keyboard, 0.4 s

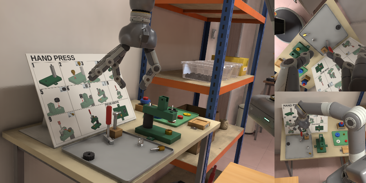R 0 131 749, -2 100 0, -99 -2 -14, 41, tips 0 -33 176, 30 123 159, 0 31 178, -30 124 157. Camera 343, 2 21 98, 100 -9 0

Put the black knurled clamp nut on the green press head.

> a33 f17 s35 q40 x1
